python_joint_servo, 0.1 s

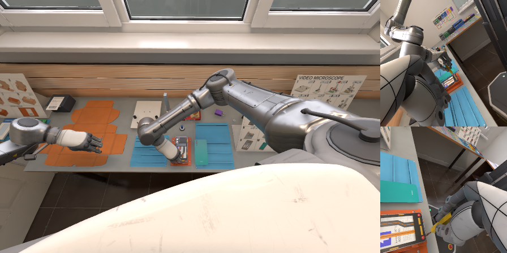R joints 63 16 -96 99 94 -89 -117, 363 -12 123, -2 -1 -100, -84 -54 2, 4, tips 17 42 133, 26 62 135, 7 62 135, -11 36 73. L joints 42 73 -79 87 -35 63 60, 452 302 240, -9 -29 -95, 30 91 -30, 0, tips 23 -48 87, 19 -50 134, 6 -47 80, -11 -44 71. Torso joints 919. Base. Head -18 60. Camera 120 -17 838, 47 -16 -87, -31 -95 0
right.servo_j([1.103, 0.275, -1.671, 1.719, 1.649, -1.545, -2.039])
right.gripper.move(0.004)
right.move_thumb(0.017, 0.042, 0.133)
right.move_index(0.026, 0.062, 0.135)
right.move_middle(0.007, 0.062, 0.135)
right.move_ring(-0.011, 0.036, 0.073)
left.servo_j([0.727, 1.271, -1.372, 1.517, -0.611, 1.104, 1.044])
left.gripper.move(0.000)
left.move_thumb(0.023, -0.048, 0.087)
left.move_index(0.019, -0.050, 0.134)
left.move_middle(0.006, -0.047, 0.080)
left.move_ring(-0.011, -0.044, 0.071)
torso.move(0.919)
base.move(0.000, 0.000, 0.000)
head.move(-0.315, 1.046)

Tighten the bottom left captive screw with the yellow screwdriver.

right.servo_j([1.163, 0.187, -1.785, 1.754, 1.546, -1.656, -2.284])
right.gripper.move(0.000)
right.move_thumb(0.021, 0.061, 0.125)
right.move_index(0.024, 0.052, 0.131)
right.move_middle(0.006, 0.053, 0.130)
left.move_index(0.018, -0.051, 0.134)
head.move(-0.313, 1.046)
